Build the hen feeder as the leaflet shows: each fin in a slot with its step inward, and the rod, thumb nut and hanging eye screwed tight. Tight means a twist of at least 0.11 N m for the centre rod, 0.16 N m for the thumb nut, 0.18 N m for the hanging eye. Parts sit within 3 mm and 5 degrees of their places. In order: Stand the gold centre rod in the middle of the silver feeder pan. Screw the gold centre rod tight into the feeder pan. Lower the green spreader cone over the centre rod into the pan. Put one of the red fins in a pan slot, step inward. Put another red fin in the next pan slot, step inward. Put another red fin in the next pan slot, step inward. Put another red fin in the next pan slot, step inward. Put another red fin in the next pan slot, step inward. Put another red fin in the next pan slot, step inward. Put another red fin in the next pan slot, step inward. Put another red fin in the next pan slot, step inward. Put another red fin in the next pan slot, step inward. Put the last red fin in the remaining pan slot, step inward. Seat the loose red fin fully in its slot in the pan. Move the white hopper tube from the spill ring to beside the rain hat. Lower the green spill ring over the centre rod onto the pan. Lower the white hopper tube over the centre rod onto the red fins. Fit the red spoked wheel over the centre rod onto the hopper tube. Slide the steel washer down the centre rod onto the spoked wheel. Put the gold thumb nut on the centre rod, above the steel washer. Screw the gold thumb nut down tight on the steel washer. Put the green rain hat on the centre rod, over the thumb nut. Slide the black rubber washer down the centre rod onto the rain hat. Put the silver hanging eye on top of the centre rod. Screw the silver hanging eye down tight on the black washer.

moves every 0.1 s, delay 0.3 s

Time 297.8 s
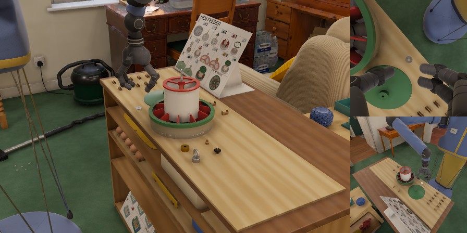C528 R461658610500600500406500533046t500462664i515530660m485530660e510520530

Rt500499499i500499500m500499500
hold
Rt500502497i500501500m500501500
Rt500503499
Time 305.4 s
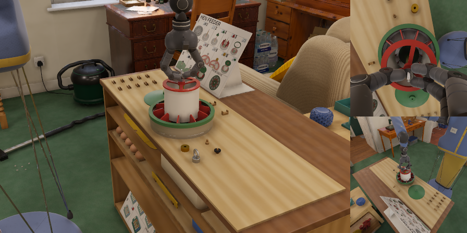C528 R503634576500600500401500490008t500483657i515513659m485513660e501500480

R497500500t500503499i500499499m500498499
Ri500499500m500498500
hold
R499499500i500499500
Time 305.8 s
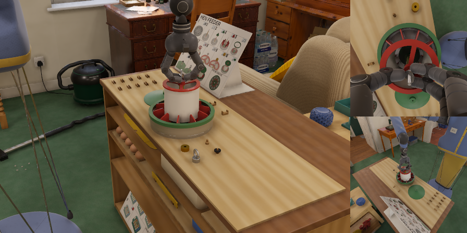C528 R503636576500600500401500490007t500483658i515512659m485511659e501501480

hold
Rt500503499i500499500
Ri500499500m500499500
Rt500503499i500499500
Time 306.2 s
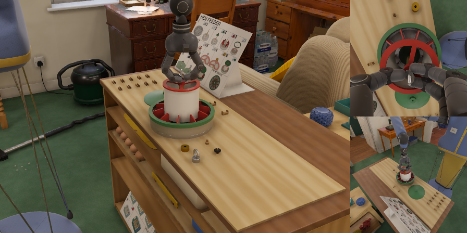C528 R504636576500600500401500490005t500483658i515511659m485510659e501501480

Ri500499500
Rt500503499
hold
hold
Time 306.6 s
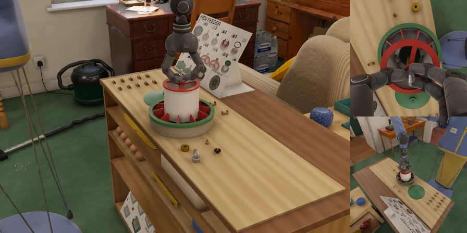C528 R504636576500600500401500490003t500484658i515510659m485509659e501501480

hold
hold
hold
hold
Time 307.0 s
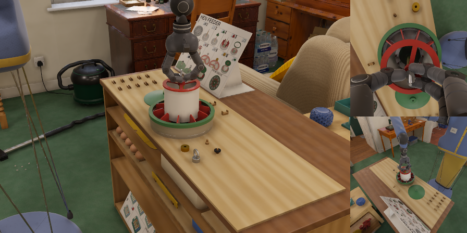C528 R504636576500600500401500490002t500484658i515509659m485509659e501501480

hold
hold
hold
hold
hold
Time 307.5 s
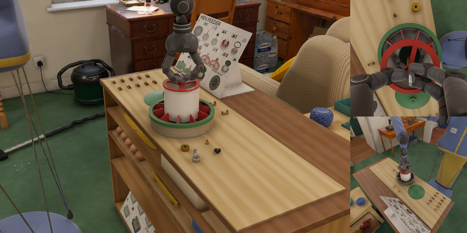C528 R504636576500600500401500490002t500484658i515509659m485509659e501501480

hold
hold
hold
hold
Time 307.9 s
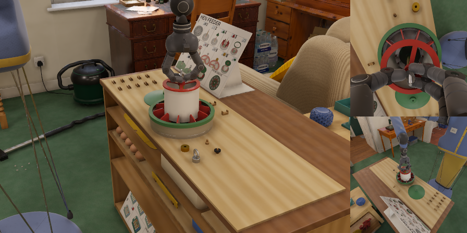C528 R504636576500600500401500490002t500484658i515509659m485509659e501501480

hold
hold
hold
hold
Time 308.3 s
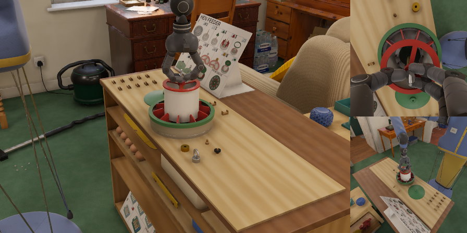C528 R504636576500600500401500490002t500484658i515509659m485509659e501501480

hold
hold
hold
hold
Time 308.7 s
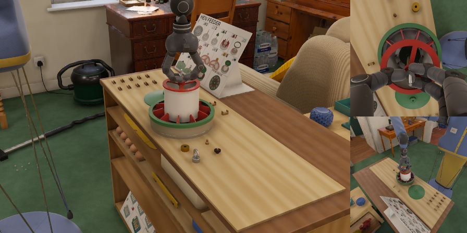C528 R504636576500600500401500490002t500484658i515509659m485509659e501501480

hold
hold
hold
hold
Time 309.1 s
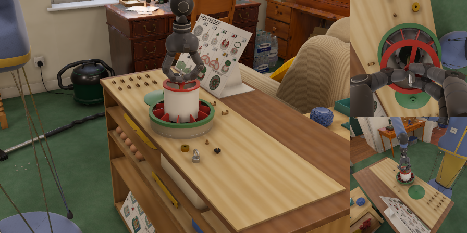C528 R504636576500600500401500490002t500484658i515509659m485509659e501501480

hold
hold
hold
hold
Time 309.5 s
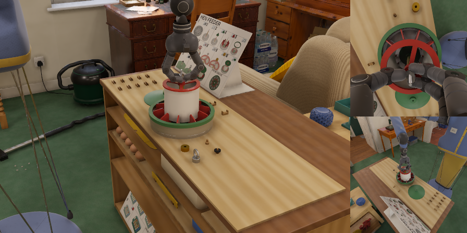C528 R504636576500600500401500490002t500484658i515509659m485509659e501501480

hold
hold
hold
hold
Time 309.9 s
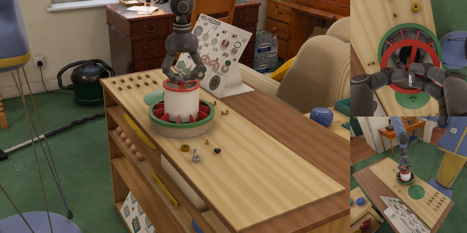C528 R504636576500600500401500490002t500484658i515509659m485509659e501501480

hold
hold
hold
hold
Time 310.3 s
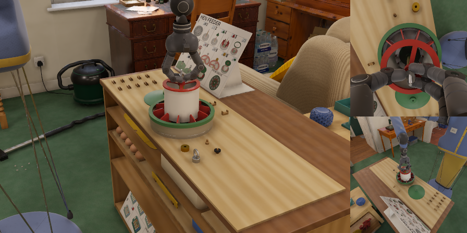C528 R504636576500600500401500490002t500484658i515509659m485509659e501501480

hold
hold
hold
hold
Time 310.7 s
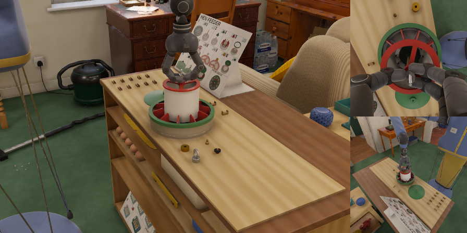C528 R504636576500600500401500490002t500484658i515509659m485509659e501501480

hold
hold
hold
R499498500
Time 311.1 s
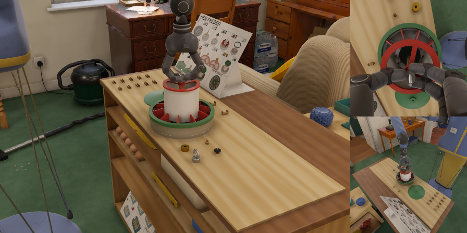C528 R504636576500600500401500490002t500484658i515509659m485509659e501501480

hold
R498499500t500503499i500499500m500499500
hold
hold
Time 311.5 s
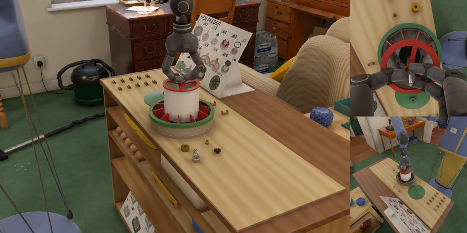C528 R504636576500600500401500490002t500484658i515509659m485509659e501501480

Rt500501500
Rt500499500i500501500m500501500
Rt500498500i500503500m500503500
Rt500496500i500505500m500504500
Rt500495500i500505500m500505500
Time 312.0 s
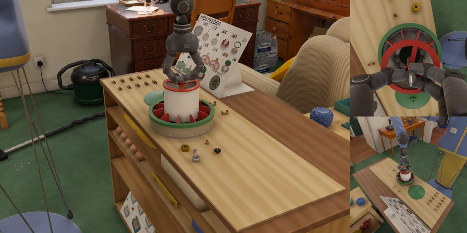C528 R504636576500600500401500490001t500485658i515509659m485509659e501501480

Rt500488502i500513501m500513501
Rt500490500i500513501m500511500
Rt500494500i500511501m500514501
Ri500507501
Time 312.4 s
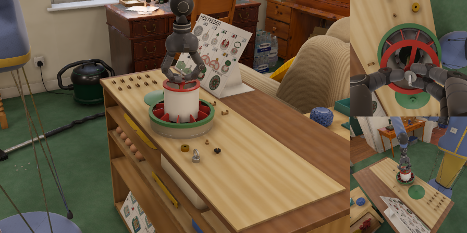C528 R504636576500600500401500490011t500480658i515514659m485513659e501501480

Ri500503500m500504500
Ri500501500
Rm500499500
hold
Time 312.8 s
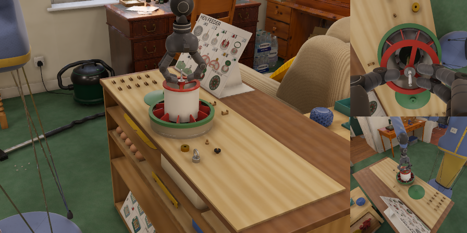C528 R504636576500600500401500490033t500472658i515526660m485527660e501501480

hold
R498489501
R497478501
R497470501
R498468499
R499476495500498500500e493488490
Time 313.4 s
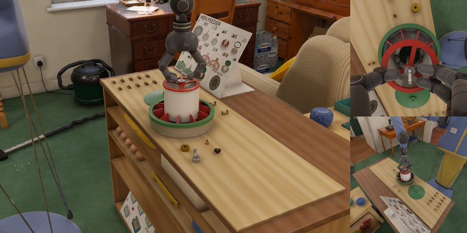C528 R504634576500600501400500490033t500472658i515527660m485527660e501501480

R500488488499495500500
R500504477499491500500
R501515468500488500500
R501527459500485500500
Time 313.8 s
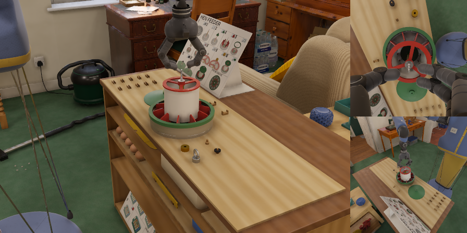C528 R503623574501600501401501488033t500472658i515527660m485527660e498495476

R501534455500483500500e488522464
R500539456499484500500e488521465
R501542459499485499500e489525470
R501545460500485499500e488528471
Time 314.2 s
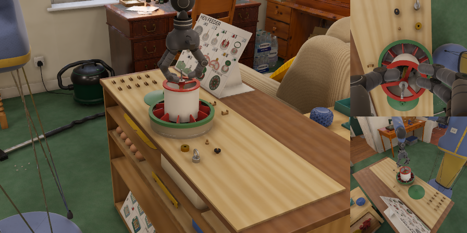C528 R504630562500600501404500473033t500472658i515527660m485527660e494499464

R501545462500486500500e488526472
R501544466500487499500e490524478
R500541471500489499500
R499532480500493499500e493525486
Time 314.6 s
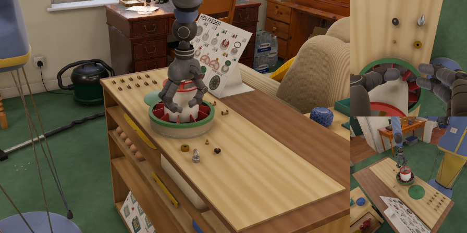C528 R505651542500600500414500448033t500472658i515527660m485527660e490509452

R499522489500496499500e494524488
R499510496e496516492
hold
R499499500
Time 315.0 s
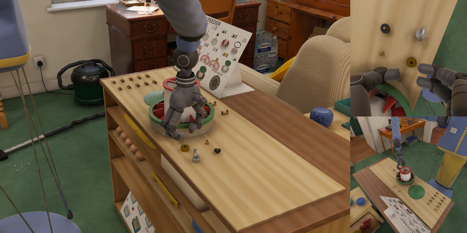C528 R505667531500600500422500437033t500472658i515527660m485527660e486518445

R498499500500500500500
R498500500
R498510500e499513498
R499521499e499524497
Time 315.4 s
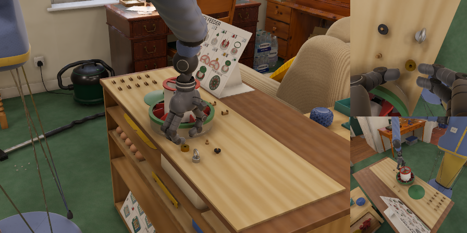C528 R505669530500600500423500436033t500472658i515527660m485527660e485522443

R499525498e497529496
R499521499e497524495
R498513500e498515497
Re498506497
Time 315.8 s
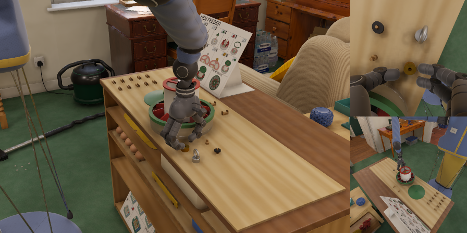C528 R505675529500600500423500436033t500472658i515527660m485527660e485527443

Rm500501501
Ri500501501
Rt500503501i500497501m500497501
Rt500504501i500496501m500496501
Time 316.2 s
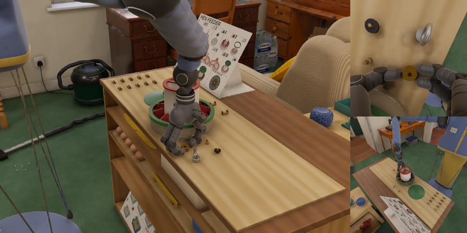C528 R505679529500600500423500436032t500472658i515526659m485526659e485533442

R499500500
Rt500504500i500495500m500495500
Rt500503500i500495500m500495500
Rt500503500i500495500m500495500
Rt500498500i500501500m500496500
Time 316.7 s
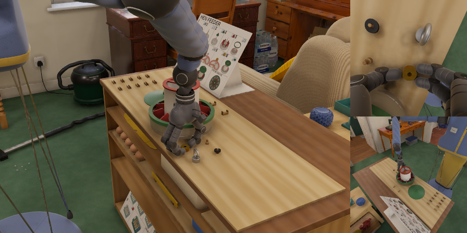C528 R505679529500600500423500436027t500474659i515524660m485524660e485533442

Rm500495500
hold
R499500501m500496501
Ri500501501m500496501
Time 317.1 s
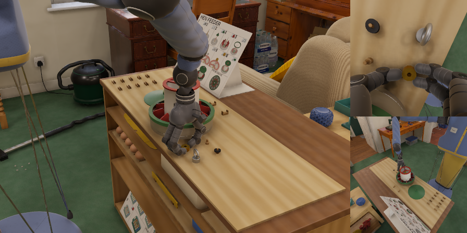C528 R505679529500600500423500436022t500476658i515521659m485519660e485533442

Rm500496501
Rm500495500
hold
Rm500498500
Rt500504499i500498499m500499499
R500499501t500507498i500496499m500497498
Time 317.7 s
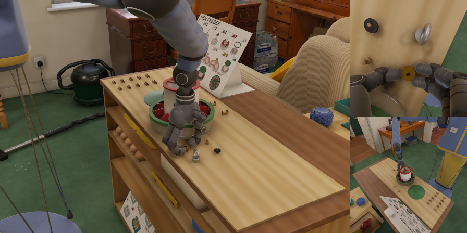C528 R505679529500600500423500436023t500474658i515522660m485516660e485533442

R500491501t500509497i500494498m500494497
R499479501500499500500
R498463505500493500500t500504499i500497499m500494498
R497450509500487500500t500503499
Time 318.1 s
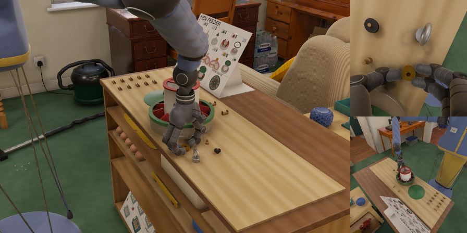C528 R505679529500600500423500436020t500476658i515521659m485516659e485533442

R497443514500480500500t500504499i500496499
R498442518500475500500t500505498m500493497e502473505
R498448519499473500500t500506498i500495498
R498457519499473500500
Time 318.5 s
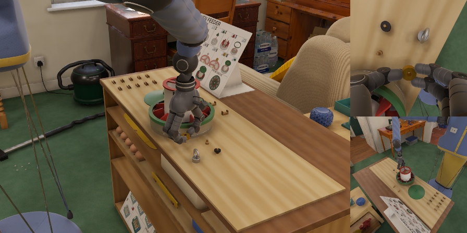C528 R505666531500600500429500429017t500478658i515520659m485515660e483528439

R497465520499472500500m500493496
R497469521499470500500
R497472522499468501500e509483515
R497474525500465501500e510483519
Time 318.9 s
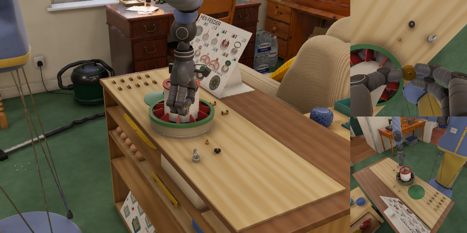C528 R504645538501600501460501408017t500478658i515520660m485515660e484518441

R496476526500462500500e510484521
R496478528500460500500e511486523
R496481528500458500500e511488524
R496483528500458500500e510487523
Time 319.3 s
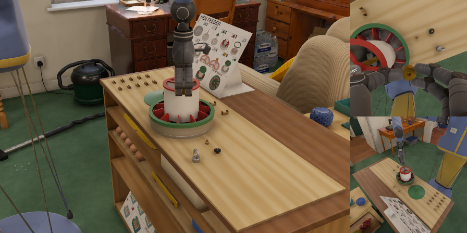C528 R504633547500600500506500400017t500478658i515520660m485515660e488511448

R496485528500459500500e510489525
R496486528500460500500e509488524
R496489525500464500500
R497494521500470500500
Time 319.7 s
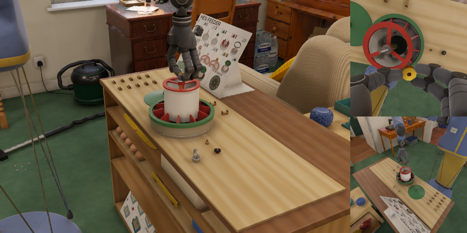C528 R503626559500600500562500422017t500478658i515520660m485515660e493504459

R497501514500480500500
R498506508500488500500
R498505503
hold
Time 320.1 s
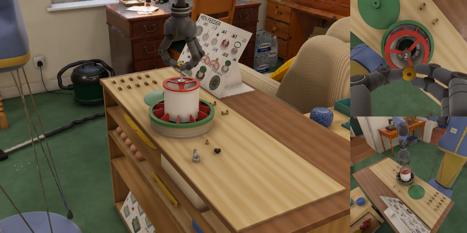C528 R502622570500600500593500463017t500478658i515520660m485515660e496500469

R498498501501500500500
hold
hold
hold
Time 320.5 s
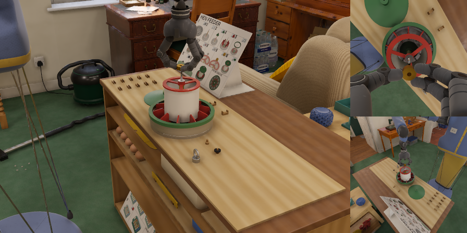C528 R502624571499600500596501473017t500478658i515520660m485515660e498501472

R500498503499500499500
R500498505498500498500
R500498506497500498500
R500499506498500498500
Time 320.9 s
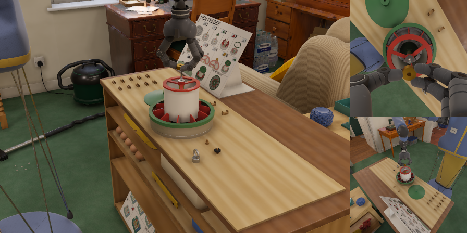C528 R502624572499600500596501474017t500478658i515520660m485515660e498501471

R500499506498500498500
R500500505498500498500
R499501504
R499503502
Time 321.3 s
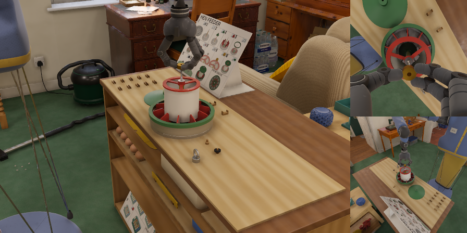C528 R502624573501600498596498474017t500478658i515520660m485515660e499499476

R499504500
R498504500
R498504500
R498505501
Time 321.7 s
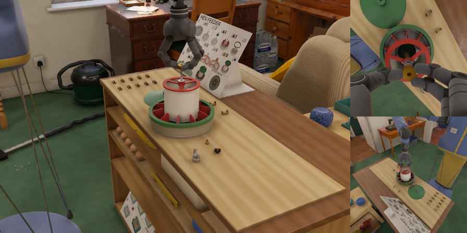C528 R503625575503600496596496474017t500478658i515520660m485515660e500499479

R499505501
R499504500e500501501
R499503500e500501500
R498503501
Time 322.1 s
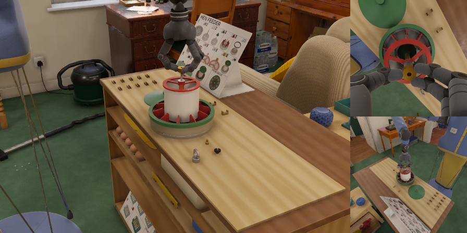C528 R503627575503600496596496474017t500478658i515520660m485515660e501501480

R498504501t500505498i500495497m500492495
R498504501
R498504501
R499504500
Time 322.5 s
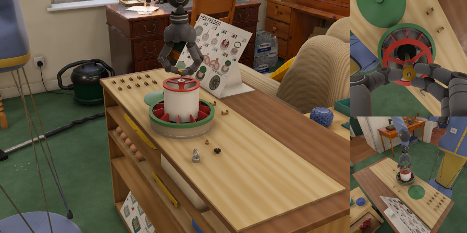C528 R503629575503600496596496474017t500478658i515520660m485515660e501501481

R499504500
R498504500
R498504501
R498504501t500502500i500497498m500494497
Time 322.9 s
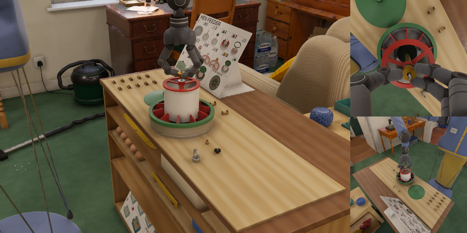C528 R503632575503600496596496474017t500478658i515520659m485515660e502503481

hold
R498498501t500504499i500496498m500493496
hold
hold
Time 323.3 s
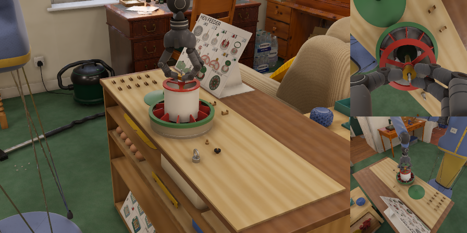C528 R503634575503600496596496474017t500478658i515520659m485515660e502504481

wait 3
R498498501500508500500i500495498
R498498502501518500500t500505499m500492496
R498498502501529501500
R499498501502537501500t500505498
R499499501502544501500e498507491
